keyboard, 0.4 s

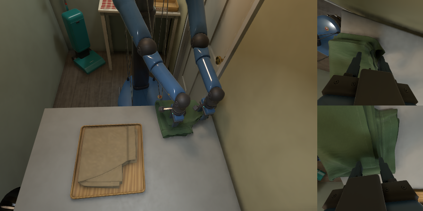R 178 880 502, -2 100 7, 21 7 -98, 47. L 355 884 560, -2 100 9, 21 9 -97, 47. Base. Camera 937, 9 82 56, 99 -10 0

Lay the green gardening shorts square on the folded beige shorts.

R> d1 r32 s6 k3 l1 z12 L> d1 r35 s6 k3 l1 z10
